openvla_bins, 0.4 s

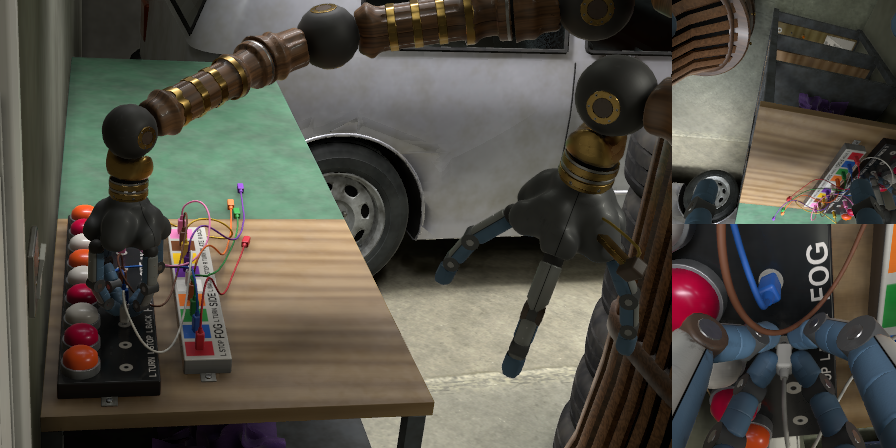R -334 123 1637, -10 93 37, 73 31 -60, 17, tips 0 -18 178, 18 0 179, 1 19 179, -19 0 179. L 231 96 1199, -18 80 57, -36 49 -79, 195, tips 0 110 179, 110 0 179, 0 -110 179, -110 0 179. Base. Camera 885, 10 -90 -42

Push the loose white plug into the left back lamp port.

127 129 130 128 128 128 2 128 128 128 128 128 128 128 128 128 128 128 128 128 128 128 128 128 128 255 128 128 128 128 128 128 128 128 128 128 128 128 128 128 128
